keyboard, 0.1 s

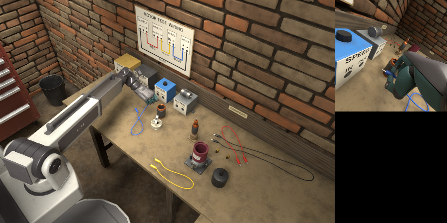R -72 1042 1029, 29 96 0, 78 -23 -58, 0, tips 18 37 104, 19 57 103, 7 32 74, -8 28 67, -17 30 58. Base. Camera 1957, 1 74 68, 100 -1 0

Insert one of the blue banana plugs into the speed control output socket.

> d2 f2 w3 e1 middle 0 0 -1 little 1 0 -1
